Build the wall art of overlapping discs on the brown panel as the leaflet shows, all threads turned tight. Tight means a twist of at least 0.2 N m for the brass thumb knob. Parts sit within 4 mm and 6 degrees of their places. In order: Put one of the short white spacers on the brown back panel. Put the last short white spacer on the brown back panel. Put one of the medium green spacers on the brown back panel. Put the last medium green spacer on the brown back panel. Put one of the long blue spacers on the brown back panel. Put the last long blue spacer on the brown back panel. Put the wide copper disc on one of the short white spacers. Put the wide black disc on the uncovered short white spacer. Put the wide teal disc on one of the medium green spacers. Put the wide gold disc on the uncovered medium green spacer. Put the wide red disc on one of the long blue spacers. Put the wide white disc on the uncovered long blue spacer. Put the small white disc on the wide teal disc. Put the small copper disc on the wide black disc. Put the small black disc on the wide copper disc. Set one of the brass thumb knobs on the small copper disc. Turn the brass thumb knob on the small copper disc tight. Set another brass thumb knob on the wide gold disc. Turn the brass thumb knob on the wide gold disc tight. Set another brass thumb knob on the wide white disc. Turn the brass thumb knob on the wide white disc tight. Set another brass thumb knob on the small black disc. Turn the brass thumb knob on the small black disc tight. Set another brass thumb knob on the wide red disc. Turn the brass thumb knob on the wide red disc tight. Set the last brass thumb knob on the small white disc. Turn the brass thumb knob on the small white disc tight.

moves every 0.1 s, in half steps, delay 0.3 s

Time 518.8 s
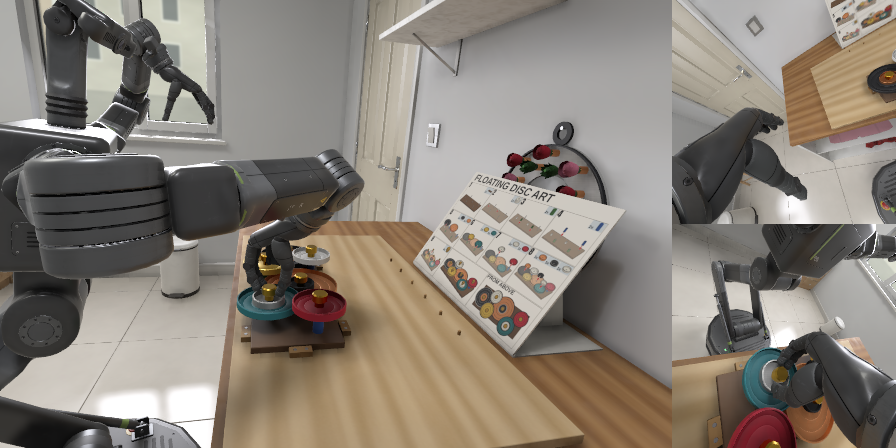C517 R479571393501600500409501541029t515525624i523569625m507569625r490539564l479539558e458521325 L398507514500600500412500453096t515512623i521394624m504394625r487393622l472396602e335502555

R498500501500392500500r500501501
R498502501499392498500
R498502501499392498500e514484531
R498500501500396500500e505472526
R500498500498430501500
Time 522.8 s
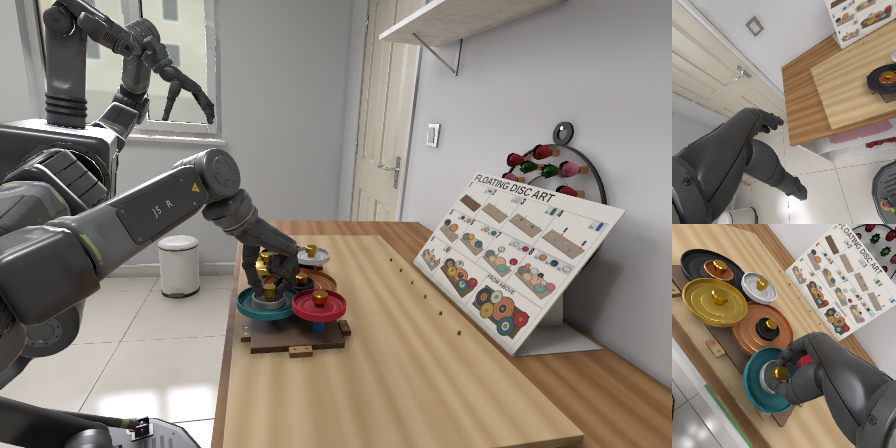C517 R478573393500600500582500557018t515531624i524564625m506564626r490542556l478542551e432542307 L398507514500600500412500453096t515512623i521394624m504394625r487393622l472396602e335502555

R500494500500464500500t500499500i500501500m500501500r500499500
R500494500498442501500t499499500i500501500m500502500r500499500e496512501
R500494500498420501500t499498499i500502499m500502499
R501496502500404500500t499497500i500502500m500502500r500501500
R503498501500396500500t500497500i500503500m500503500
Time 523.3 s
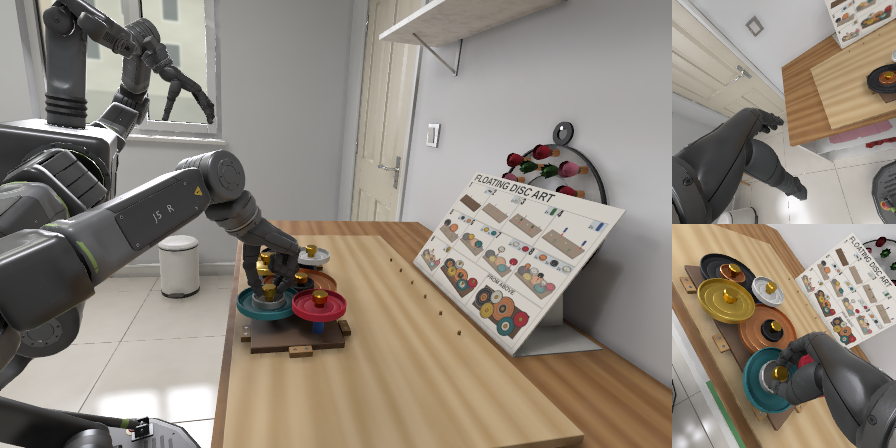C517 R478572393500600500571500571022t516529624i524566626m506565626r490541556l478542551e430543307 L398507514500600500412500453096t515512623i521394624m504394625r487393622l472396602e335502555

R503500501500392500500i500502500m500503500
R503500501501390502500t500498500r500499502l500499501
R501500502501392502500m500500499r500498506l501498505
R501498502500390500500i499500500r500500505l500498504
R501498502500390500500r500499504l501498506e573438558
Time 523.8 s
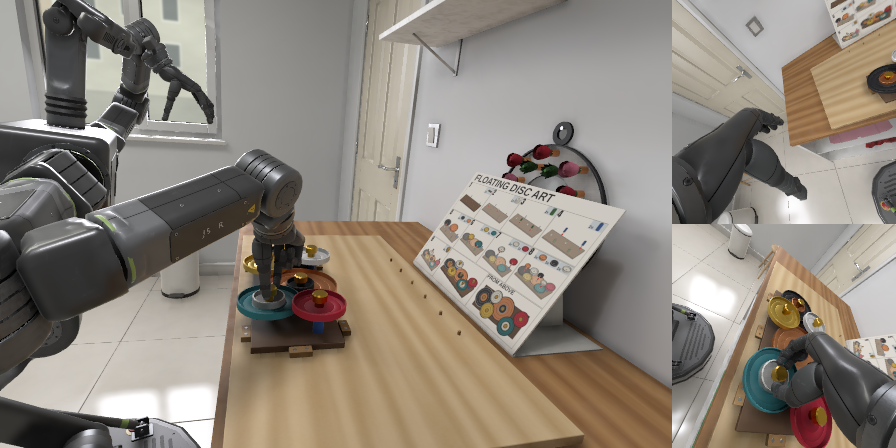C517 R479572393500600499492501600028t515526624i524569625m506570626r490542556l478542551e437539309 L397507514500600500412500453096t515512623i521394624m504394625r487393622l472396602e335502555

R501498502500392500500r500500502
R501498502500392500500r500500502l501499504e566446569
R499500503500392500500r500500502l500500502
R501498502500390500500r500500502e551460569
R501498502500392500500r500500502
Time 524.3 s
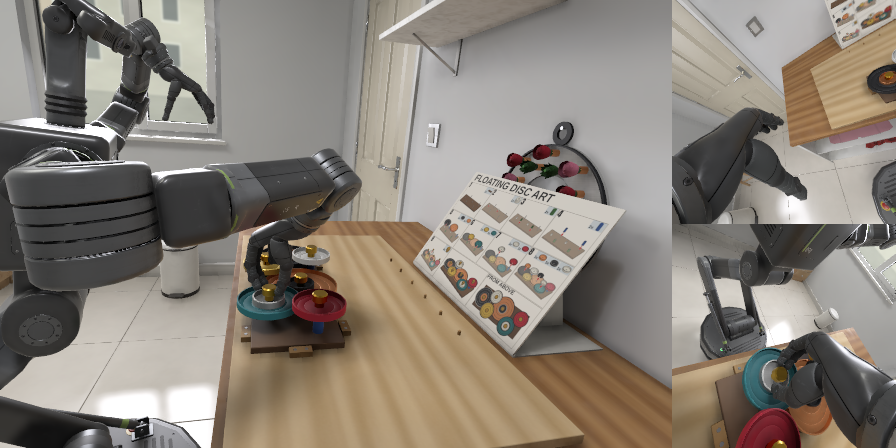C517 R479572393501600500413501550029t515525624i523569625m506569625r490540563l479539558e455524322 L398507514500600500412500453096t515512623i521394624m504394625r487393622l472396602e335501555

R501498502500392500500r500500502
R498500501500390500500e530484553
R498502501499392498500
R498502501499392498500e513476534
R498502501500398500500e505472524
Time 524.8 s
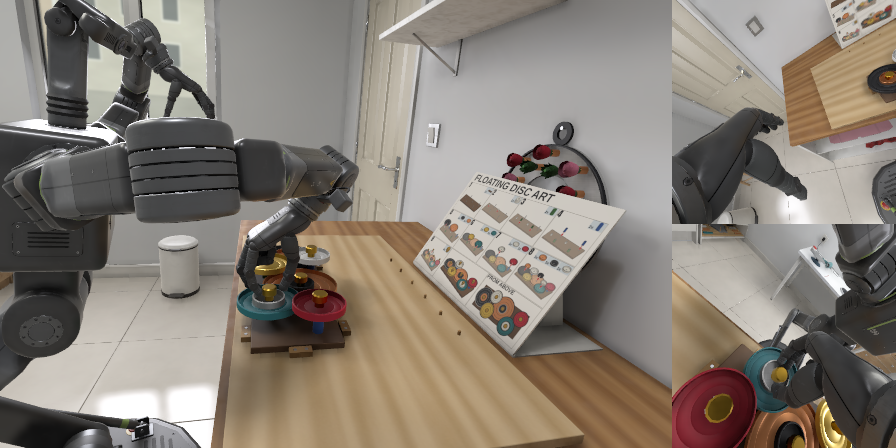C517 R479572393500600501410500457029t515525624i523569625m506569625r490540566l478539559e468516338 L398507514500600500412500453096t515512623i521394624m504394625r487393622l472396602e335502555

R500498500498430501500
hold
R500498500500494500500
hold
hold
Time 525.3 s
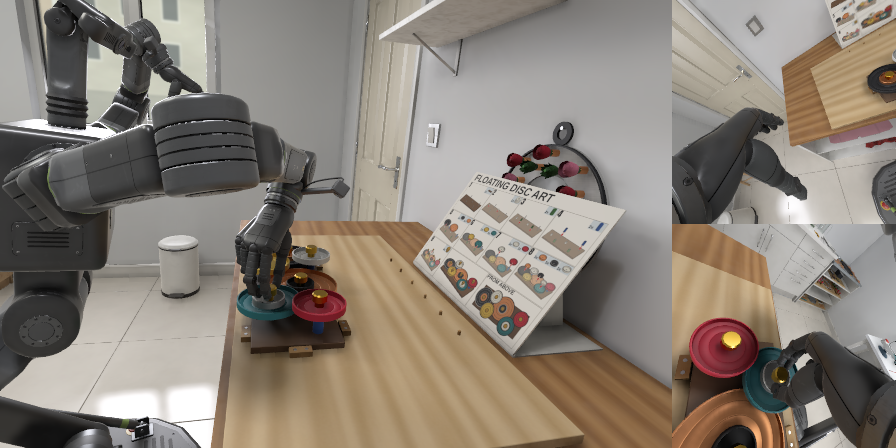C517 R479572393500600500467500406029t515525624i523569625m506569625r490540566l479539559e470511345 L398507515500600500412500453096t515512623i521394624m504394625r487393622l472396602e335502555

R497500499500502500500t500504500i500496500m500496500
R497500499500504500500
R499500498500512500500i500496500m500496500
R500500500500524500500t500501500i500496500m500496500
R500500500500544500500t500499500i500496500m500496500e499500496
R500500500500564500500t500501500i501500500m499500500
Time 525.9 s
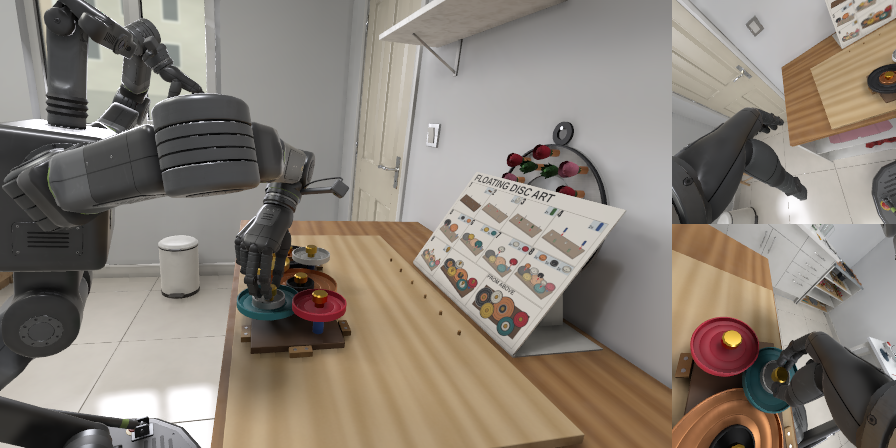C517 R479572393500600500467500406024t515527624i523566625m506566625r490540566l479539559e470511345 L398507515500600500412500453096t515512623i521394624m504394625r487393622l472396602e335502555

R500498500502584499500t501508498i500498499m500498499r500500499l500500499e490506480
R500500500502598499500t501516496i499494498m500494497r500500497l501500497
R501498497500606500500t502519494i498491497m500491496e478514457
R501498497500606500500i498491497r500500497
R499498498500606500500t503518495i498490497m499490497r500500497l501500497
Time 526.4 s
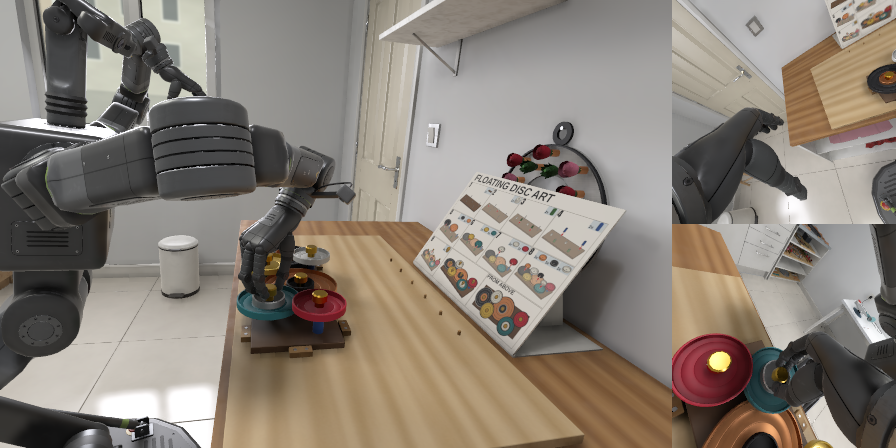C517 R479572393500600500429500429021t515528624i524564625m506565625r490540566l478539559e470512344 L398507514500600500412500453096t515512623i521394624m504394625r487393622l472396602e335502555

R499496498502608499500t504517495
R499496498502606499500r500500497
R499498498500606500500r500500497l500500498
R499498498500606500500
R499498498499606498500
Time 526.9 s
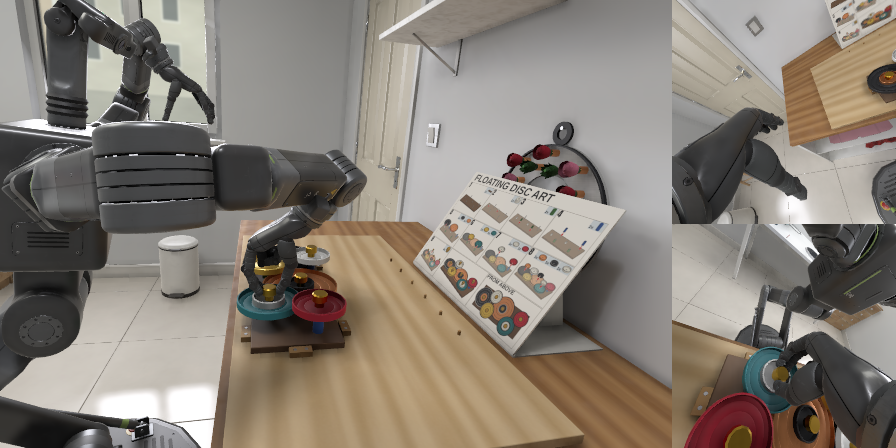C517 R479573393500600500401500516018t514530624i524564625m506564625r490540561l479539555e462518330 L398507514500600500412500453096t515512623i521394624m504394625r487393622l472396602e335502555

R499498498499606498500m500491496r500501498l500501499
R499498498499608498500
R499498498499608498500
R500498500499606498500r499501499l500501499e433560469
R500498500499606498500
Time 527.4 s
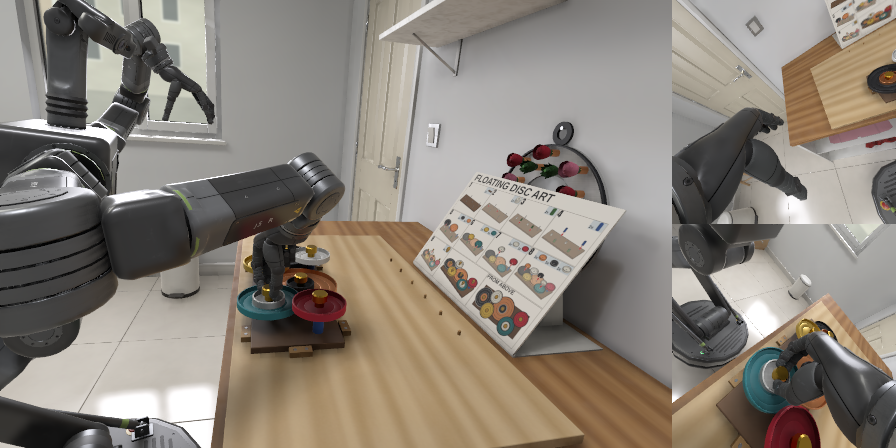C517 R479573393500600499455501589018t515531624i524564625m506564625r491540558l479539553e446532314 L398507514500600500412500453096t515512623i521394624m504394625r487393622l472396602e335502555

R500498500499606498500
R500498500499606498500r500502499l500501499
R500496500499600498500
R500496500501566497500
hold
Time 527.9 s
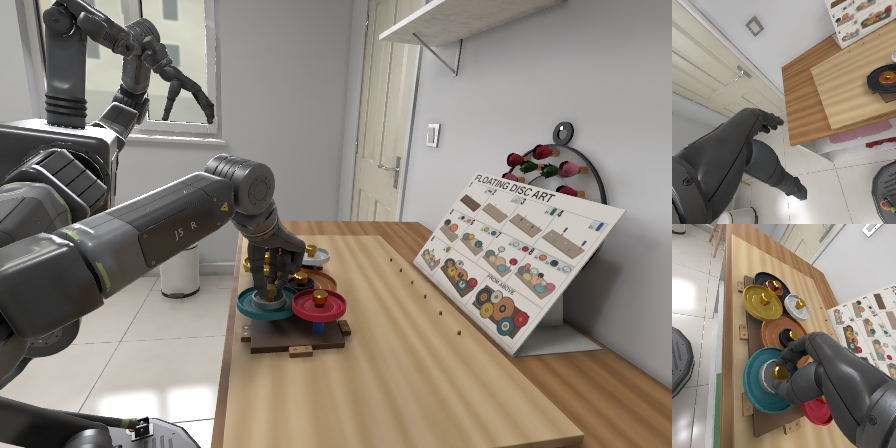C517 R478573393499600499546501589018t515531624i524564625m506564625r490541557l478541551e431544307 L397507514500600500412500453096t515512623i521394624m504394625r487393622l472396602e335502555

R502496499500506500500
hold
Rt501517494i498489496
R500496500500498500500t500510497i499494498m500495498
R500496500500492500500t500501500i500499500m500499500e498508501
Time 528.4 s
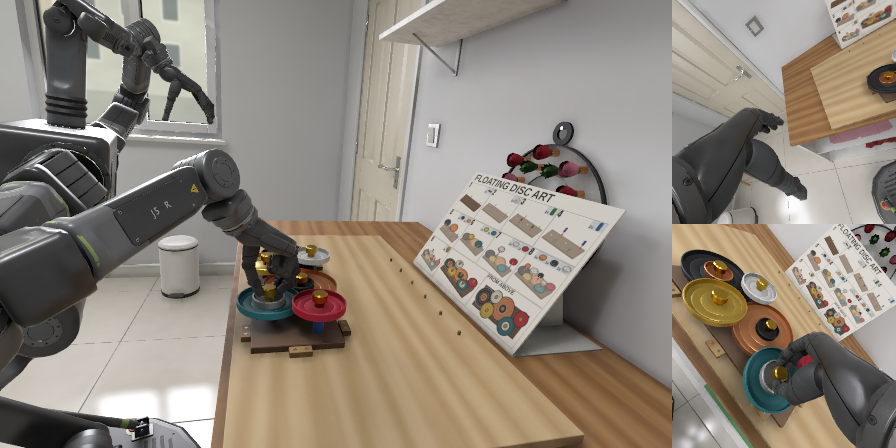C517 R478573393500600500582500557018t516531624i524564625m506563625r490543556l478542551e431542307 L398507514500600500412500453096t515512623i521394624m504394625r487393622l472396602e335502555

R500496500498476501500t500499500i500501500m500501500e495512498
R500494500498454501500t500499500i500501500m500502500
R500494500500432500500t500498500i500502500m500502500
R500496500500414500500t500497500i500502500m500503500
R501498502500400500500i500503500m500503500e524488508
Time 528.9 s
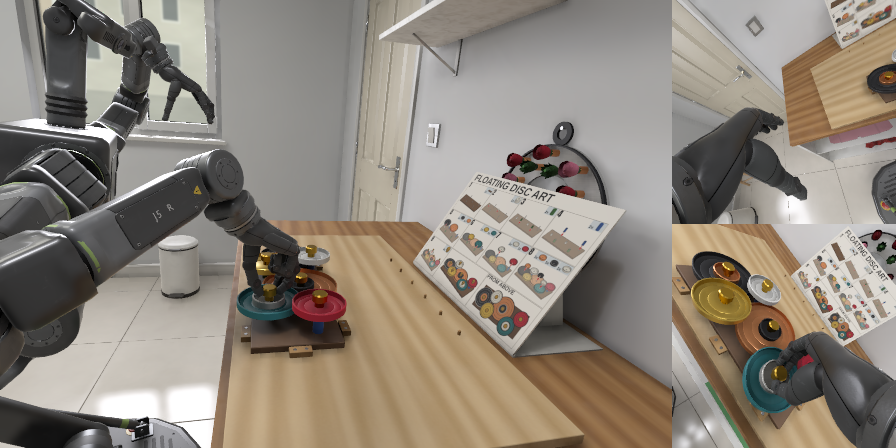C517 R478572393500600500575501566022t516529624i524566626m506565625r490543556l478542551e431543307 L398507514500600500412500453096t515512623i521394624m504394625r487393622l472396602e335502555

R501498502500394500500
R503498501500392500500i500501500
R503498501500390500500t499499500r500499502l500499501
R501500504500390500500r500498506l501498505
R501500504500390500500t499499500r500498504l500498504
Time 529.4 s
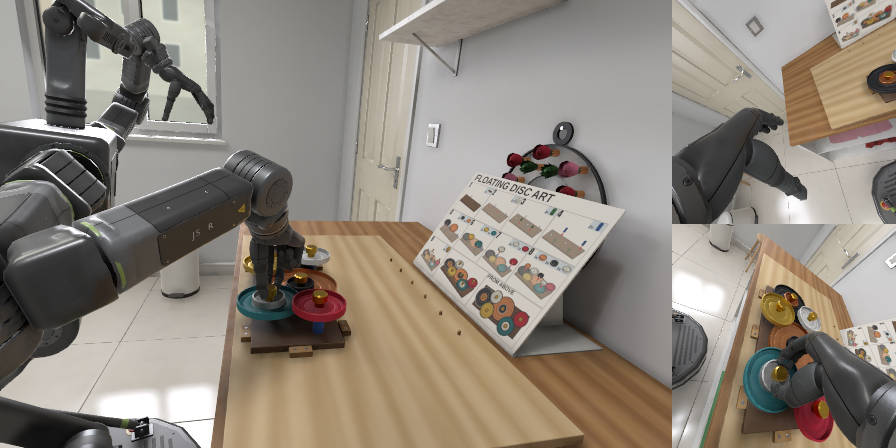C517 R478572392500600499504501600028t516526624i524570626m506569625r490543556l478542551e435541308 L398507514500600500412500453096t515512623i521394624m504394625r487393622l472396602e335502555

R501500502500390500500r500497504l501499506e572436561
R501498502500390500500t500499500r500499505
R501496502500392500500l501500504
R499498503500392500500l500500502
R499498503500392500500r500500502e548468565
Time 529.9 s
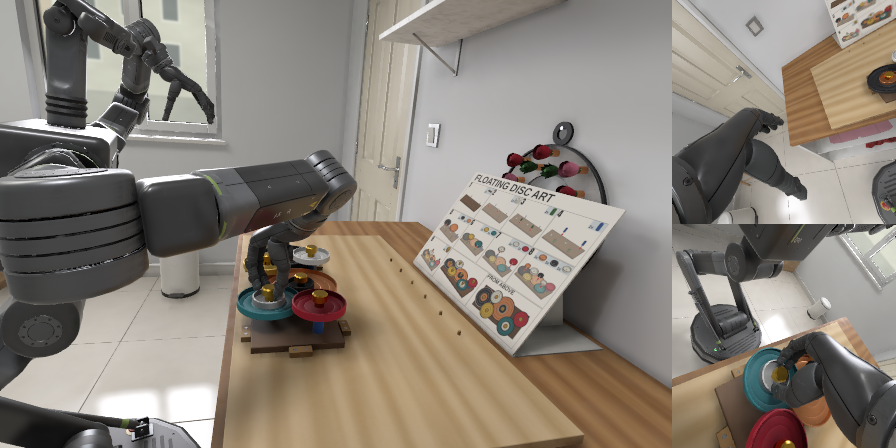C517 R479572393501600500420501560029t515525624i524570626m506569625r490540561l478539556e453526319 L398507514500600500412500453096t515512623i521394624m504394625r487393622l472396602e335502555

R501500502500390500500r500500501
R501500502498390501500e534476558
R498502501498392501500
R498502501500392500500e518484538
R498500501500392500500e509474531
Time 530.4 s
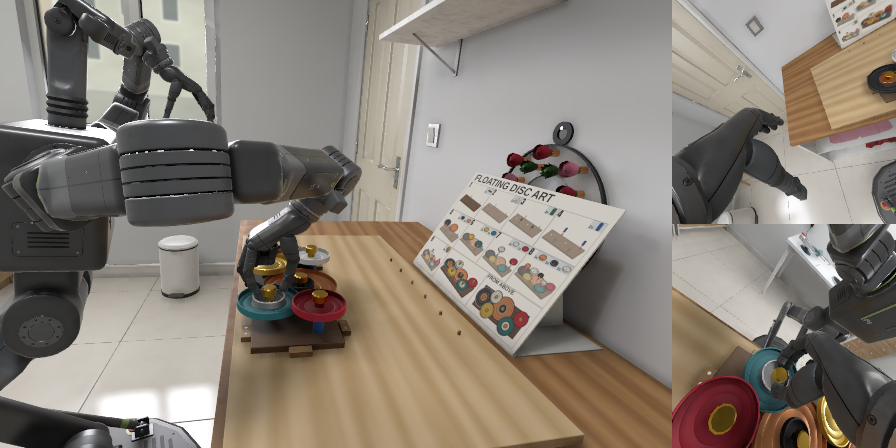C517 R479572393500600501405501468030t515525624i524570626m506569625r490540566l478539559e466516336 L398507514500600500412500453096t515512623i521394624m504394625r487393622l472396602e335502555

R498498501500408500500e501468521
R498498501500448500500
R500498500500482500500
hold
hold
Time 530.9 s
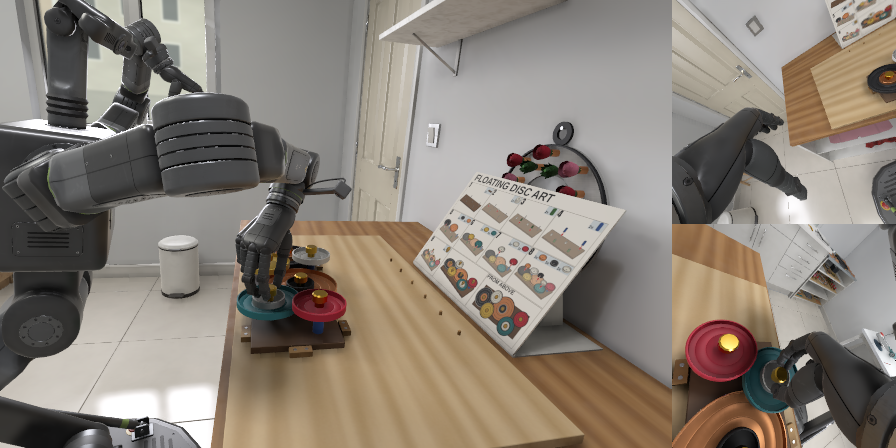C517 R479572393500600500465500406030t515525624i524570626m506569625r490540566l478539559e470511345 L398507515500600500412500453096t515512623i521394624m504394625r487393622l472396602e335502555

R498500501t500501500i500497500m501498500
R498502501500504500500t500504500i500494500m501495500
R500502500500512500500i500494500m500495500
R500500500500524500500t500504500i500494500m500494500
R500498500502544499500t500504500i500499499m500499499
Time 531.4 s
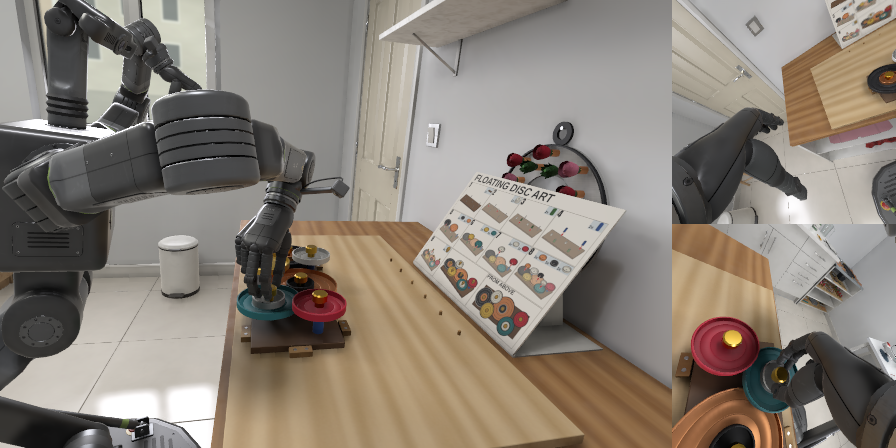C517 R479572393500600500468500405028t515525624i524568626m506568625r490540566l478539559e470510346 L398507514500600500412500453096t515512623i521394624m504394625r487393622l472396602e335502555

R500498500502564499500t500502500i499497499m500498499
R500498500500584500500t501509497i498494498m499494497r500501498l500500499e491504482
R499498498500598500500t502516495i498490497m499490496r500500497l501500497
R500498500500606500500
R500498500500608500500t502516495i499490497r500500497e473518450
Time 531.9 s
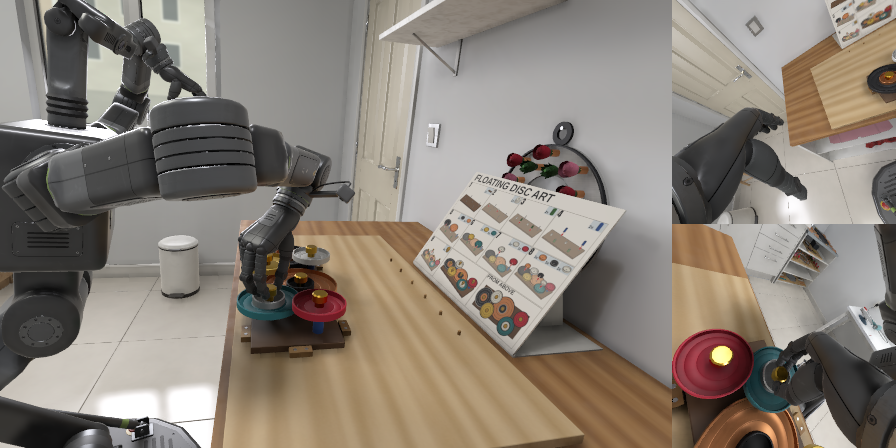C517 R479572393500600501436501423021t514529624i524564625m507565626r490540566l478539559e470512344 L398507514500600500412500453096t515512623i521394624m504394625r487393622l472396602e335502555

R500498500500608500500r500500497l501500498
R500498500500606500500t502517495i498490497m500491497l500500498
R499498498500606500500r500500497l500500498
R499498498500606500500l500500498
R500498500499606498500
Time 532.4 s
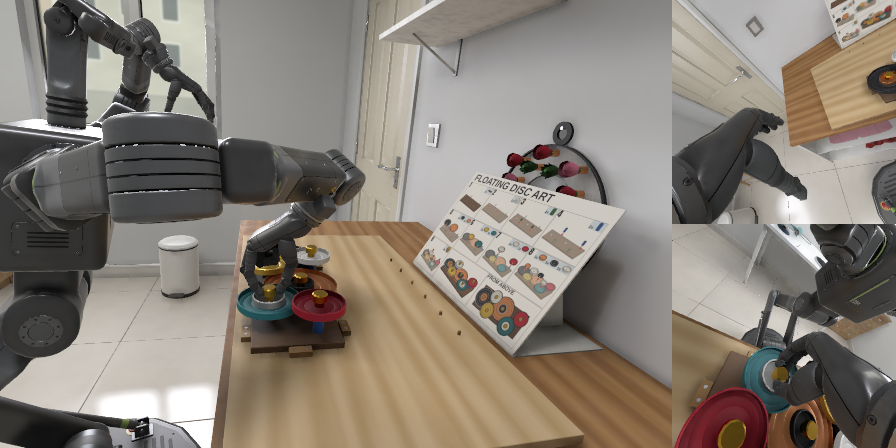C517 R479573393500600500400500506018t515530624i525563625m506563625r490540561l479540556e465515334 L398507514500600500412500453096t515512623i521394624m504394625r487393622l472396602e335502555

R500498500499606498500t503517494r500501498l500501498
R500498500501606497500
R500498500502606499500
R500498500500606500500i498489497r499501499l500501499
R500498500500608500500
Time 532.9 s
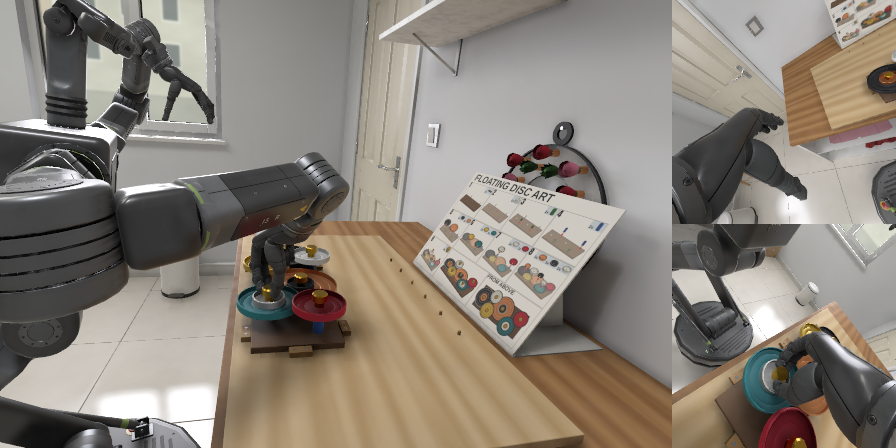C517 R479573393500600499447501585018t515530624i524563625m506564625r491540558l479540553e450528317 L398507514500600500412500453096t515512623i521394624m504394625r487393622l472396602e335502555

R500498500500608500500e446546480
R500498500500608500500t502517495m500491496r500501499
R500498500500604500500
R500498500500600500500e505494502
R500496500500566500500
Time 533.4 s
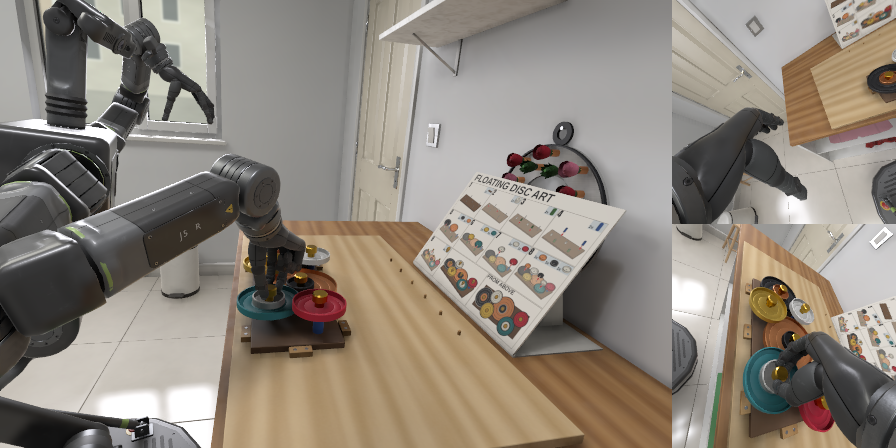C517 R479573393500600500538500593018t515530624i524563626m506563625r490542557l478541552e432542307 L397507514500600500412500453096t515512623i521394624m504394625r487393622l472396602e335502555

R501496502500530500500
hold
hold
hold
R500498500498494501500t501510497i499494498m500495498
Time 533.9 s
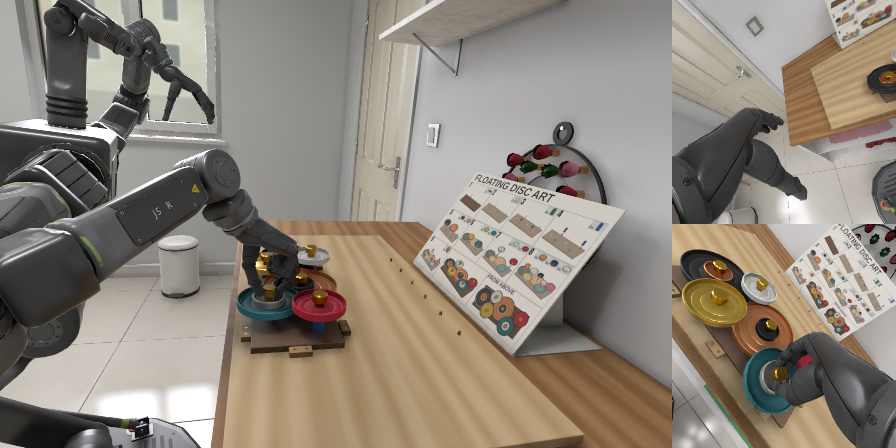C517 R478573393500600500582500557018t515530624i524563626m506563625r490542556l478541551e432543307 L398507514500600500412500453096t515512623i521394624m504394625r487393622l472396602e335502555

R500496500498484501500t500501500i500499500m500499500
R500494500500464500500t500499500i500501500m500501500
R500494500500442500500t499499500i500501500m500502500
R500496500500420500500t499498500i500502500m500502500e498506501
R500496500500404500500t500497500i500502500m500503500
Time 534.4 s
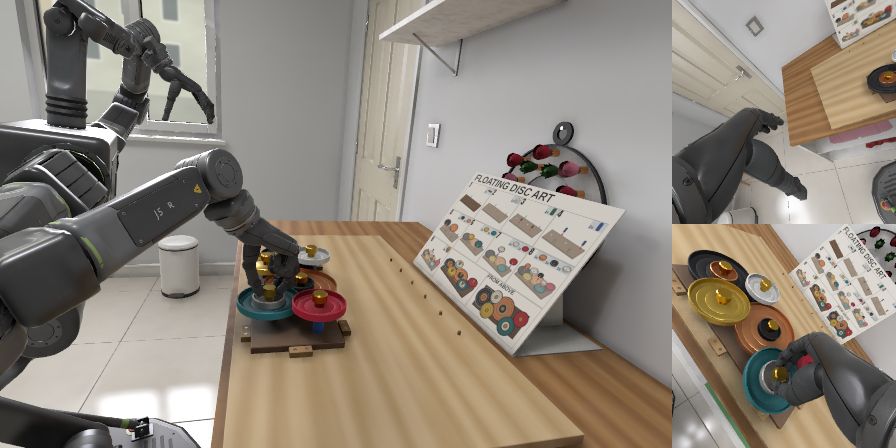C517 R479572393500600499577500563020t515529624i524564626m506564626r490542556l478541551e432543307 L398507514500600500412500453096t515512623i521394624m504394625r487393622l472396602e335502555

R502498499500396500500i499503500m500504500
R503500501500392500500m500502500
R503500501500390500500i500503500r500499502l500499502
R501498504500390500500t500499500r500499504l501497503
R501498502500392500500i500501499r500499503l501498505
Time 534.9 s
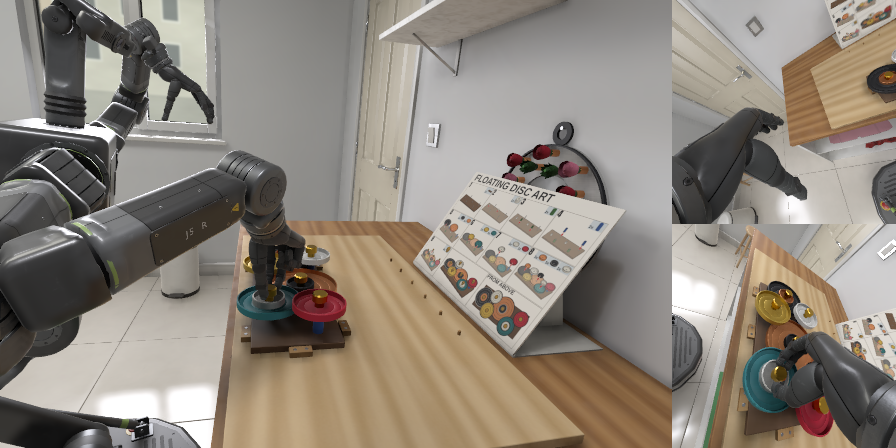C517 R479572393500600499512501599028t515526624i524568626m506569626r490542556l478541551e433541308 L397507514501600500412501453096t515512623i521394624m504394625r487393622l472396602e335501555

R501498502500390500500r500499506
R501498502500392500500e572442567
R501498502500392500500r500500504l500500502
R501498502500390500500r500500502l500500502
R499498503498390501500r500500502e554464570
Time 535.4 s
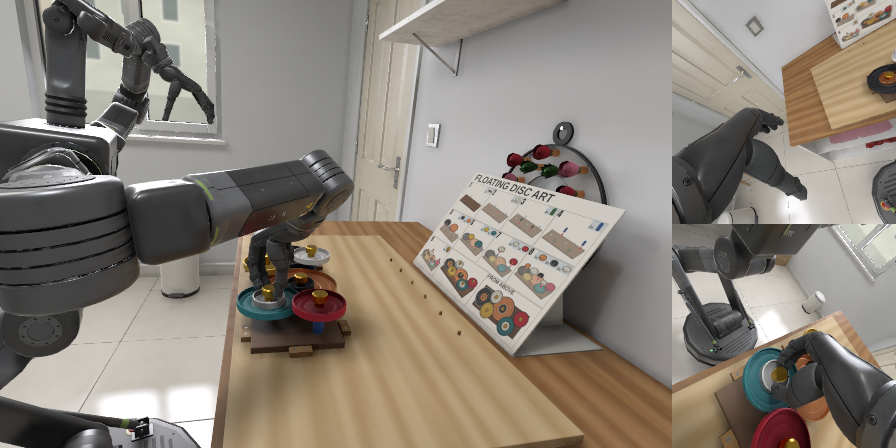C517 R479572393501600500425500566030t515525624i524569625m506569626r490540562l479539556e451527318 L398507514500600500412500453096t515512623i521394624m504394625r487393622l472396602e335502555

R499500503498392501500l500500502
R500498500500392500500e534472558
R498502501500390500500
R498502501499390498500
R499502503499392498500e514482533
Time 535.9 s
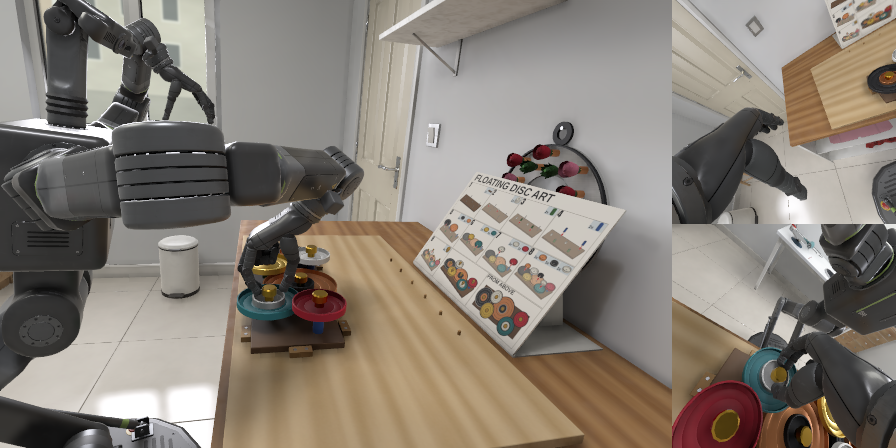C517 R479572393500600500403500476030t515525624i524570625m506569626r490540566l478539559e466517335 L398507514500600500412500453096t515512623i521394624m504394625r487393622l472396602e335501555

R500500500500398500500e504470522
R500498500500430500500
R498498501500470500500
hold
hold
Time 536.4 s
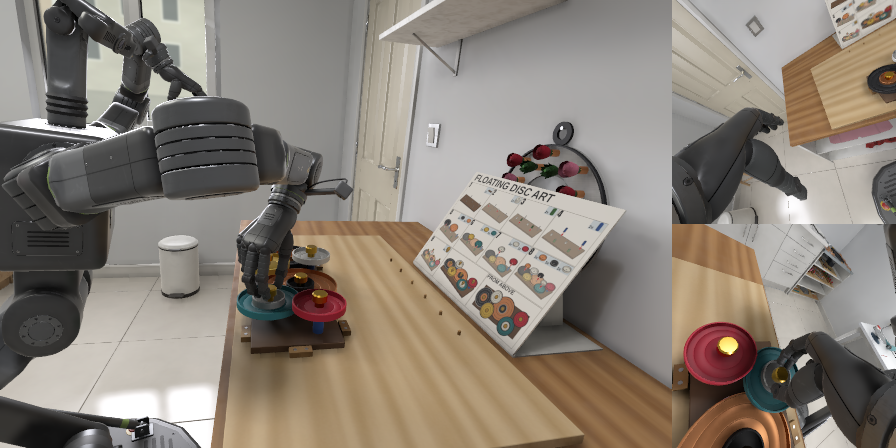C517 R479572393500600501462501407030t515525624i524570625m506569626r490540566l478539560e470511345 L398507515500600500412500453096t515512623i521394624m504394625r487393622l472396602e335501555

hold
R499500498t500504500i500496500m500494499
R499500498500504500500
R499500498500512500500t500504500i500496500m500495500
R500500500500522500500t500504500i500496500m500501500
R500500500500542500500t500499500i500496500m500501500
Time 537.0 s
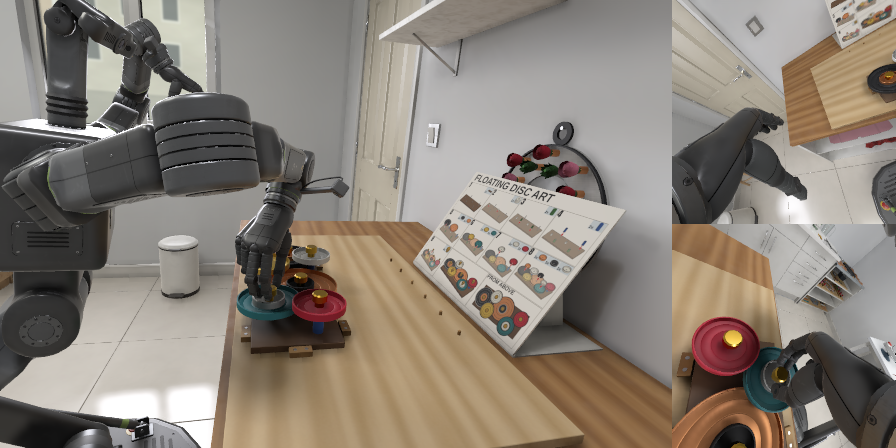C517 R479572393500600501468501405028t515525624i524569625m506568625r490540566l478539560e470511345 L398507515500600500412500453096t515512623i521394624m504394625r487393622l472396602e335502555

R500500500500562500500i500496500e495498493
R499498498500574500500t501507498i499498499m500496498
R500498500500578500500t502519494i498493497m499490496r500500497l501501498
R498498501501578502500t502520494i498492497m499489496
R498498501500578500500t503521493i499490497m499489496r500500497l501500497e483512466
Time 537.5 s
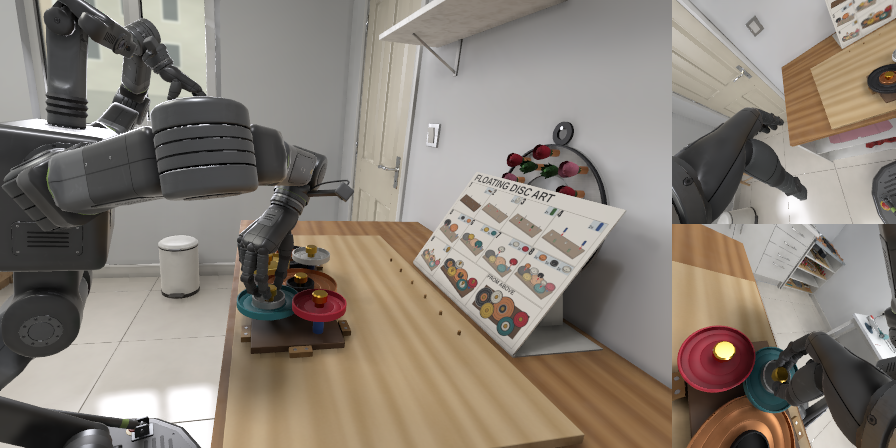C517 R479573393500600500442500418023t514527624i524563625m506566625r490540566l478539560e470511345 L398507515500600500412500453096t515512623i521394624m504394625r487393622l472396602e335502555

R498498501502582499500t503522493i499489497m500489496r500500497l500500498
R498498501502586499500m500489496r500500497l500500498
R500498500500588500500t502523492i498489496m500488495r500500497l500500498e465520447
R500498500500590500500t502524491r500500497l501501498e462534444
R500498500500588500500i497488496m499487495l501501498
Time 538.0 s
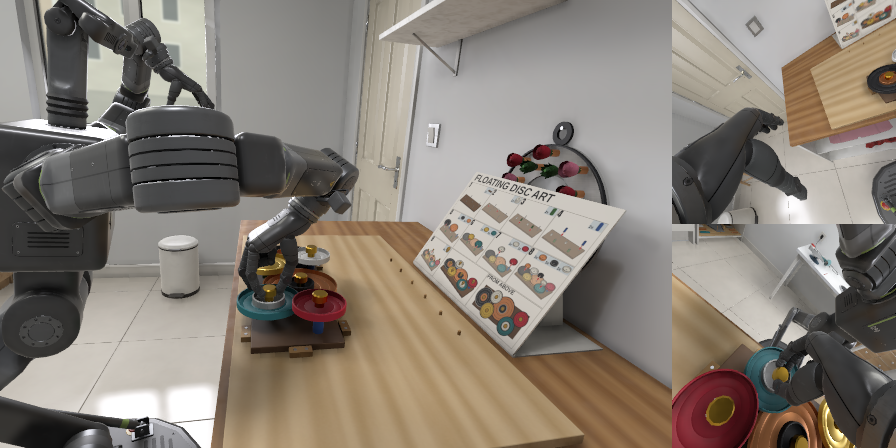C517 R479573393501600500403501475018t515531624i524563625m506564625r490540562l479540557e467514337 L398507514500600500412500453096t515512623i521394624m504394625r487393622l472396602e335502555

R500498500502590499500t503526490m499486495r500501497l500501498
R501498502500588500500i497487495m499486494l500500498
R501498502500590500500t505528489i498486495m500484494l500500498
R501498502499590498500t506530487i498485494m500483492r499501499l500501498
R501498504499590498500
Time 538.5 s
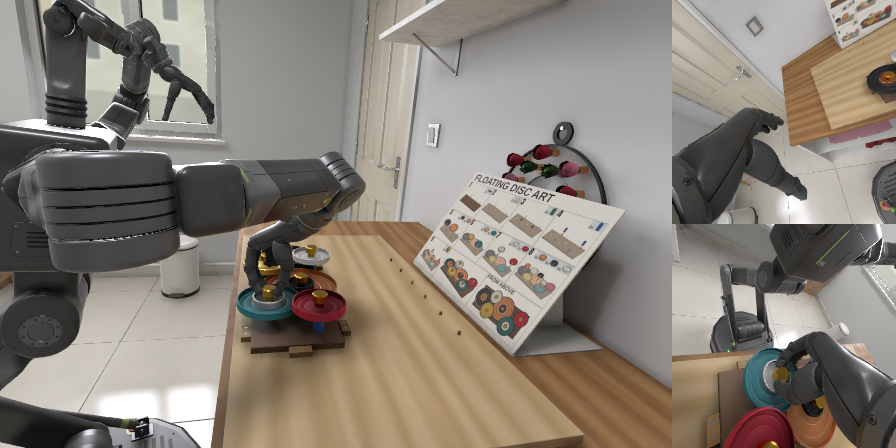C517 R479573393500600500414500551018t514531624i524563625m506565625r490540558l479541553e456523323 L398507514500600500412500453096t515512623i521394624m504394625r487393622l472396602e335502555

R503498501499590498500i497486495r499501499
R503498501500586500500r500502499
R505498502501568497500e454540479
R505498502499546498500t511530487m498481492
R507496502499534498500t514530487i497488495
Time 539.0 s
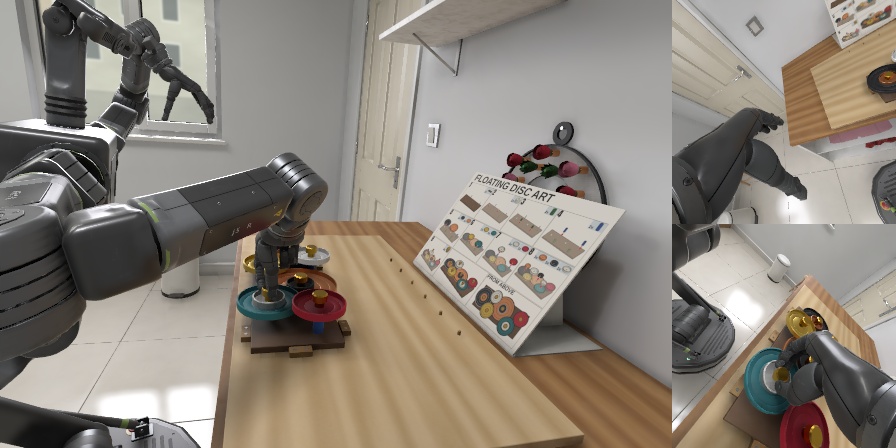C517 R478573393500600499476501597017t511531623i525561624m507565625r490542556l478542551e441535311 L397507514500600500412500453096t515512623i521394624m504394625r487393622l472396602e335502555

R506496500500532500500
R503500501500492500500t516531487
hold
hold
Rt515531486
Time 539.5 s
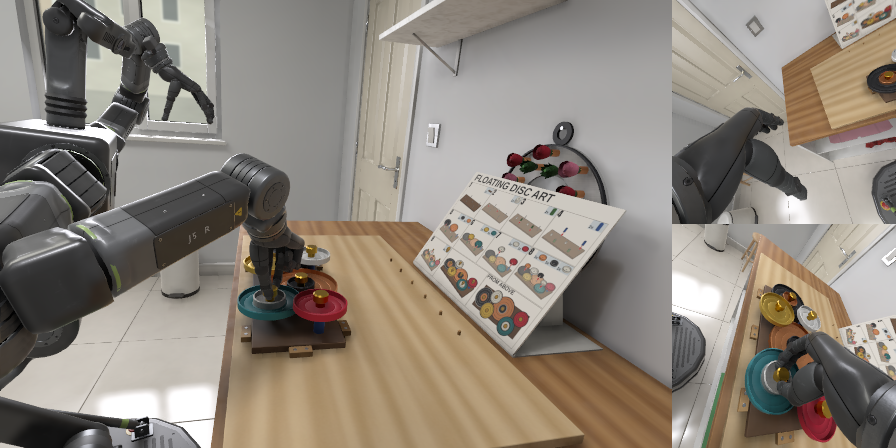C517 R478573393499600500518500598016t508532623i524560624m508566625r490543556l478542551e433542308 L397507514500600500412500453096t515512623i521394624m504394625r487393622l472396602e335502555

hold
Rt510520493i498492497m498488495
Rt502503499i500499499m500498499
Rt500499500i500501500m500501500
Rt500499500i500502500m501501500
Rt501499500i500502500m500502500
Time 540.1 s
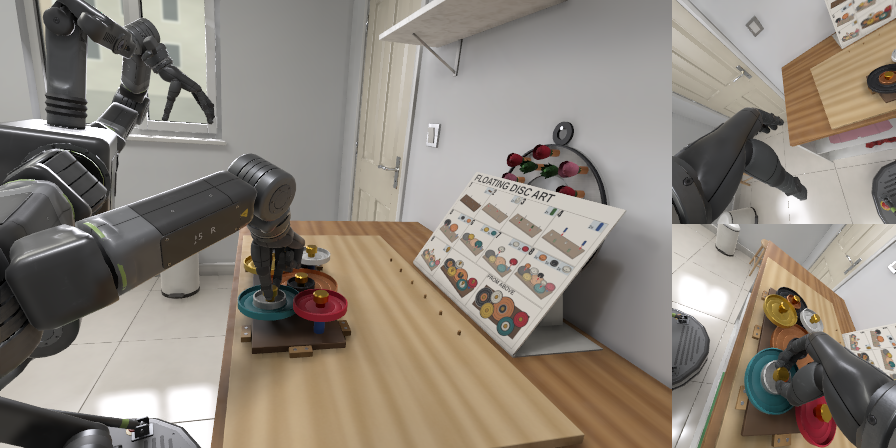C517 R478573393500600500509500600017t510531623i524561624m507565625r490543556l478542551e435540308 L398507514500600500412500453096t515512623i521394624m504394625r487393622l472396602e335502555

Rt501498500i500502500m500502500
Rt503494500i500506500m500505500r500498502l500499502
Rt504495501i499506501m500503500r500499504l500499503
Rt504497501i499504501m499500500r500498507l501497504
Rl501498505
R501496502t502501500r500500504l500500503
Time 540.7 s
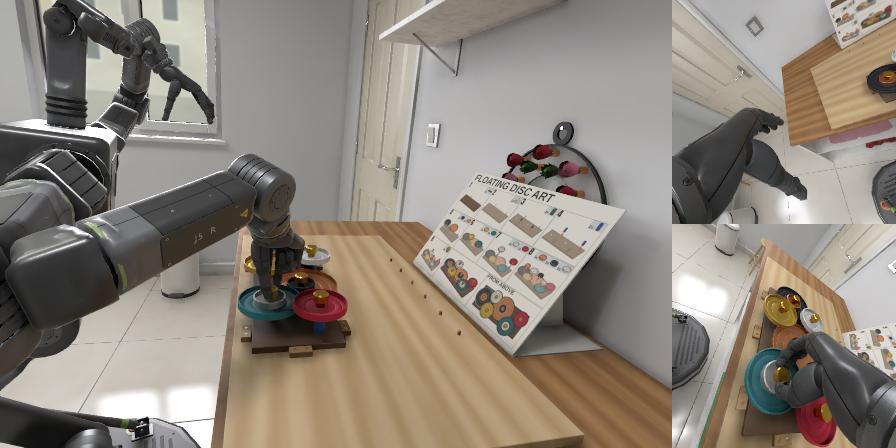C517 R478573393500600500509500600025t510527624i525565624m507569625r490543556l478542551e435540308 L398507514500600500412500453096t515512623i521394624m504394625r487393622l472396602e335502555

R501492502r500500502l500500503
R501482502r500500502
R500466500
R500444500r500500502l500500502
R500420500r500499501
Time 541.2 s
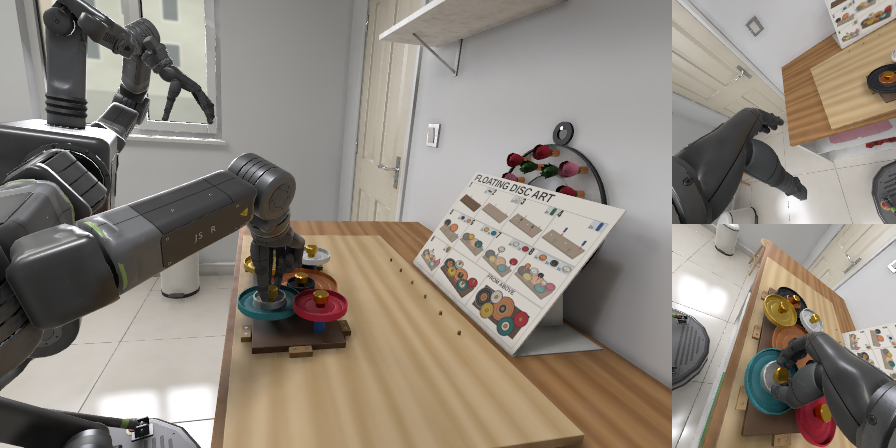C517 R478572393499600500510500600030t515524624i524569625m506569625r490541564l478540557e435540308 L398507514500600500412500453096t515512623i521394624m504394625r487393622l472396602e335502555

R504406499
R505400492
R510402486l501500500
R513406478497500499500
R514418475
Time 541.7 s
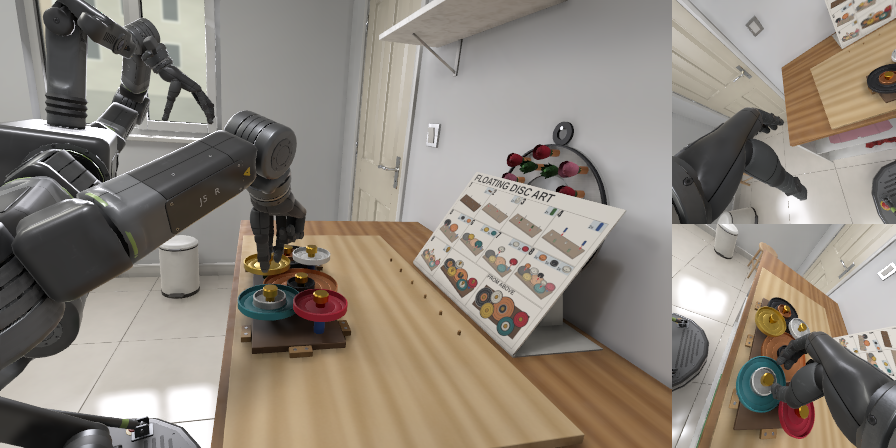C517 R478557393500600500510500600030t515524624i524569625m506569625r490540566l478539560e439537310 L398507514500600500412500453096t515512623i521394624m504394625r487393622l472396602e335502555

R512440481
R508460488
R504480494
R502494499
hold
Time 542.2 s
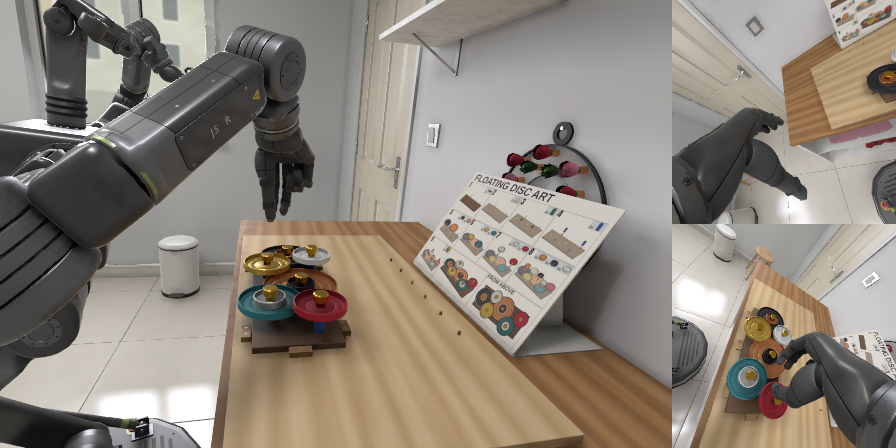C517 R481535387500600499510500600030t515524624i524569625m506569625r490540566l479539560e444530313 L398507514500600500412500453096t515512623i521394624m504394625r487393622l472396602e335502555

hold
hold
hold
R501500502
hold
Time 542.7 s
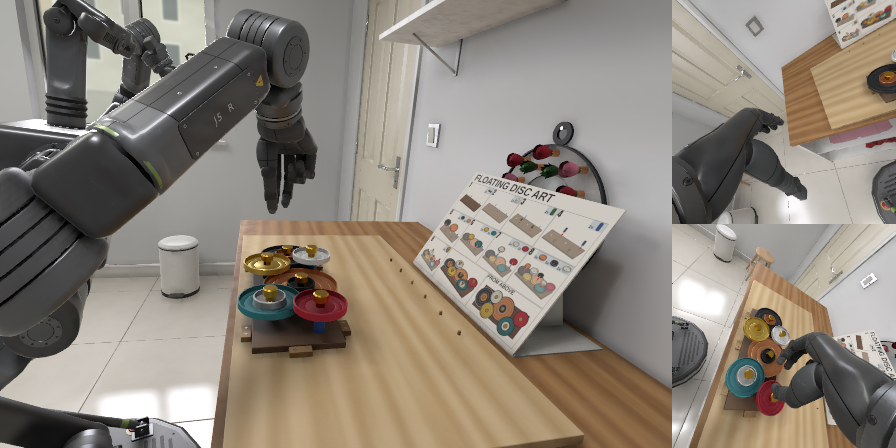C517 R482533386500600499510501600030t515524624i524569625m506569625r490540566l479539560e445529313 L398507514500600500412500453096t515512623i521394624m504394625r487393622l472396602e335502555

hold
R501498502
hold
hold
hold
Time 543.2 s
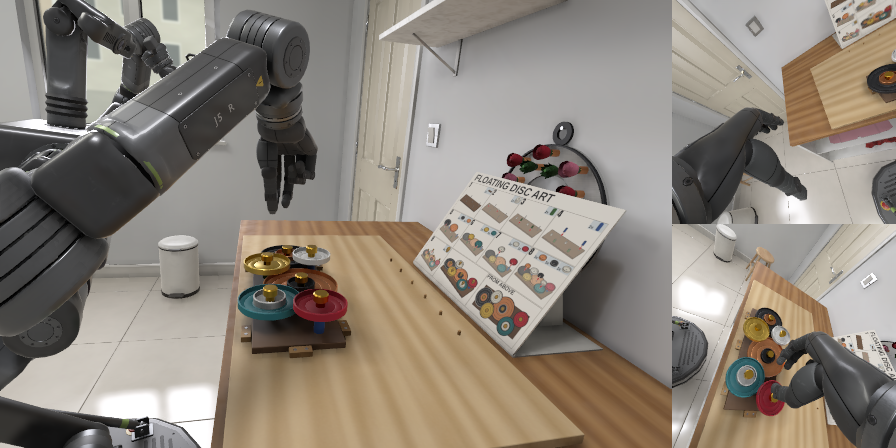C517 R482533386500600499510501600030t515524624i524569625m506569625r490540566l479539560e445529313 L398507514500600500412500453096t515512623i521394624m504394625r487393622l472396602e335502555

done
